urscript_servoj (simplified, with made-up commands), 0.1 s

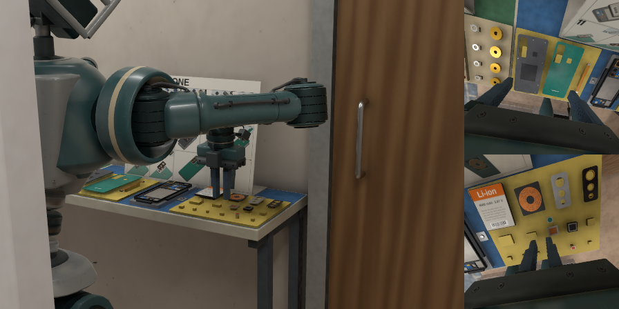R joints 91 45 -101 114 -94 80 -111, 410 -166 47, 1 0 -100, 0 -100 0, 18. L joints 98 59 -96 111 -86 89 -128, 426 261 118, 0 0 -100, 1 -100 0, 110. Torso joints 391. Base. Camera -867 -924 527, 84 48 -25, 49 -87 -1
right: servoj([1.5955, 0.7882, -1.7675, 1.9862, -1.6347, 1.3927, -1.9440])
right: rq_move(212)
left: servoj([1.7154, 1.0311, -1.6811, 1.9443, -1.5014, 1.5553, -2.2277])
left: rq_move(0)
set_torso([0.391])
set_base([0.000, 0.000, 0.0000])

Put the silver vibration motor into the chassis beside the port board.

right: servoj([1.5911, 0.9219, -1.7979, 2.0777, -1.6662, 1.3793, -1.9835])
left: servoj([1.7054, 1.0313, -1.6871, 1.9456, -1.5122, 1.5440, -2.2267])
set_torso([0.396])
